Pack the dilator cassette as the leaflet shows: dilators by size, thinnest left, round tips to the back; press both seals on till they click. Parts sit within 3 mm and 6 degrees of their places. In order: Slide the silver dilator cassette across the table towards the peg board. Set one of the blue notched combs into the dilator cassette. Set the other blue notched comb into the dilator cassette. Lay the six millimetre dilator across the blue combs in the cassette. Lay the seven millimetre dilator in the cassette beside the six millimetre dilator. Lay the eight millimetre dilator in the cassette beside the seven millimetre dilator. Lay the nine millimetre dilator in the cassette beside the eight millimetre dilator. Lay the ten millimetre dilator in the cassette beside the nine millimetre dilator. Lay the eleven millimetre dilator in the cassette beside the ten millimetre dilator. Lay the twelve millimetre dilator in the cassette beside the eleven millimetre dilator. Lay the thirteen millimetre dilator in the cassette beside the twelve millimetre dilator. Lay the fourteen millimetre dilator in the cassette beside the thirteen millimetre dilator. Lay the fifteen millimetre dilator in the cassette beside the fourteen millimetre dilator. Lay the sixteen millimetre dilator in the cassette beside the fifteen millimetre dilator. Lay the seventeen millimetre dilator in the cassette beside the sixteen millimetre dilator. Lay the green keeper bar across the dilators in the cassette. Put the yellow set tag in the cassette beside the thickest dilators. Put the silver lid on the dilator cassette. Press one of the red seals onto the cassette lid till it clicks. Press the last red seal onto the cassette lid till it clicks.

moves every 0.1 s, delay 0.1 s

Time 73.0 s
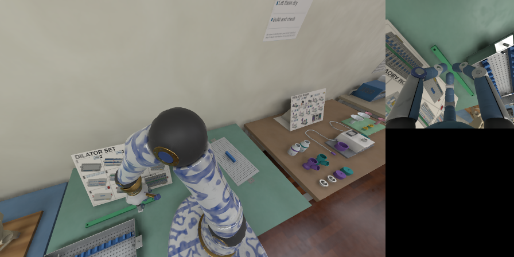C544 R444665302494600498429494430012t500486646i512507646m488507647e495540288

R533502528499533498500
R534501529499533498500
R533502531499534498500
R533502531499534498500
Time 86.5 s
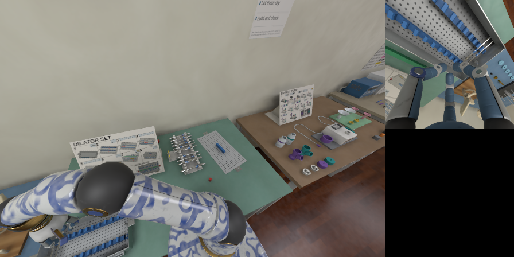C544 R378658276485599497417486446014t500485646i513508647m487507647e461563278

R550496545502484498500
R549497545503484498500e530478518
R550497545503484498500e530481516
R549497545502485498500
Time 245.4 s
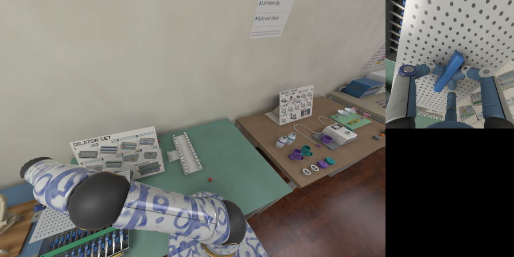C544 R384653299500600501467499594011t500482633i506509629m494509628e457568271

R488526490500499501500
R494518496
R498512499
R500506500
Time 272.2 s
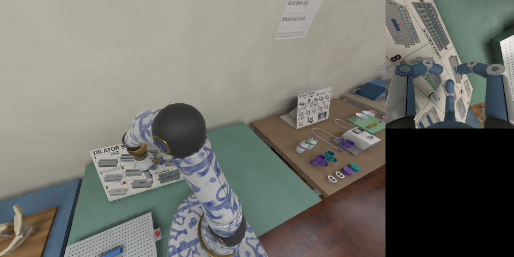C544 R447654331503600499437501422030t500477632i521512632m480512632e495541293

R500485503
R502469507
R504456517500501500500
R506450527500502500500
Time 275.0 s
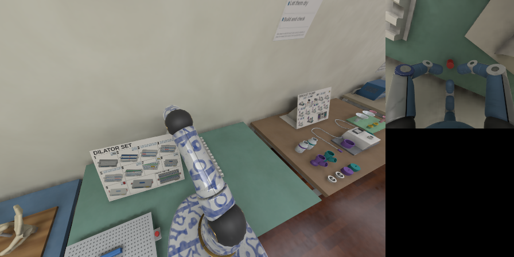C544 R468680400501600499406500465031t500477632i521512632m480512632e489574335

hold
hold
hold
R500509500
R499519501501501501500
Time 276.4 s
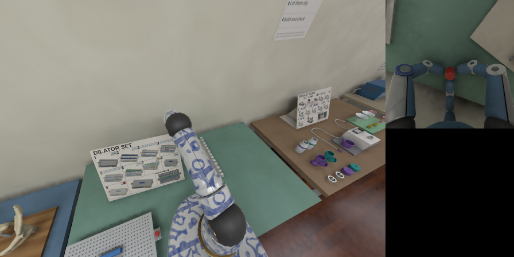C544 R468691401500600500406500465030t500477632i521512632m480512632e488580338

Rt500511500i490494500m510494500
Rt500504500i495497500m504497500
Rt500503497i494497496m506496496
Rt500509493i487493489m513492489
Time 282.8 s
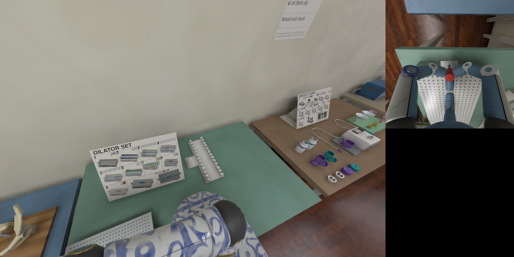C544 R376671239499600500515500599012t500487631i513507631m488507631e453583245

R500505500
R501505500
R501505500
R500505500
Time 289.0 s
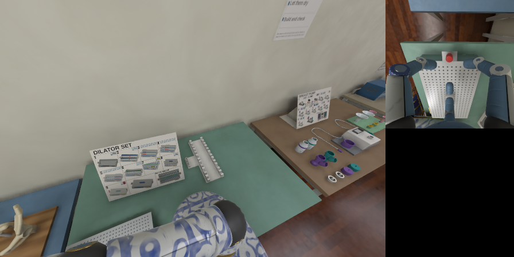C544 R380662241499600500516501599063t500462641i535520642m465520642e458574245

R511473505
R507481503
R504487501
R502492501
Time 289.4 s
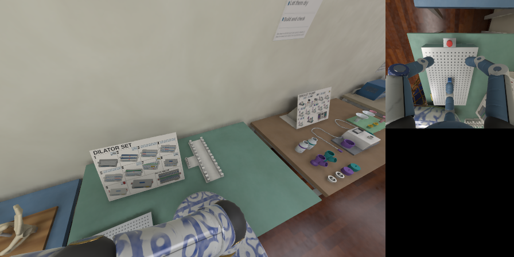C544 R385650243499600500516500599069t500457645i537521645m463521645e464566246

R501494500
R500497500
hold
hold
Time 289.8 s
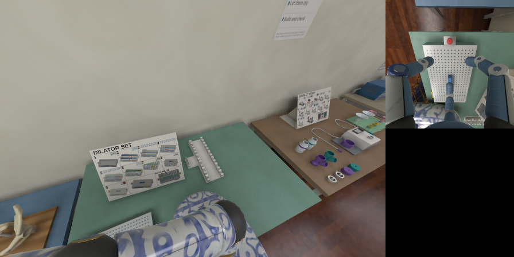C544 R385647243500600500516500599069t500457645i537521645m463521645e464565247

hold
hold
hold
hold
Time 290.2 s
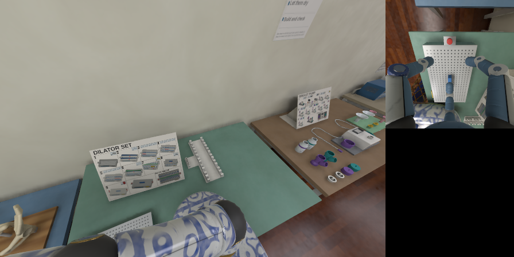C544 R385648243500600500516500599069t500457645i537521645m463521645e464565247

hold
hold
hold
hold
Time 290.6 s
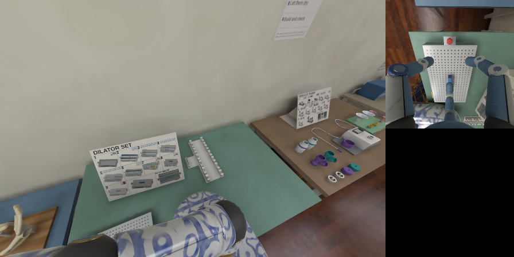C544 R385648243500600500516500599069t500457645i537521645m463521645e464565247

done
